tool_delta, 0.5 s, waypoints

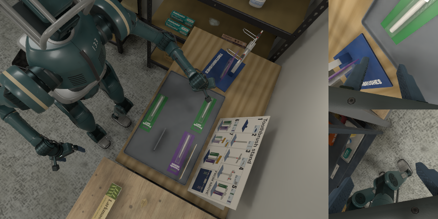R -402 1247 187, 33 94 -1, -88 30 -38, 110. L 309 1070 525, 47 85 26, -87 49 -3, 50. Base. Camera 2002, 6 94 35, 100 -7 0

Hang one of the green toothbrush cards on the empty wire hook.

R500500500 L570504484485464561500
